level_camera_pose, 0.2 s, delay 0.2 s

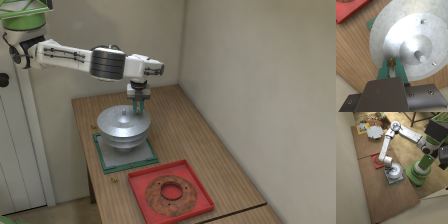R -77 845 1184, 0 100 0, -100 0 -8, 18. Base. Camera 1044, 4 58 81, 100 -6 0
R481711546500600500400500492018 B500500500

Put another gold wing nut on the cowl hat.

R476702548500600500402500482018
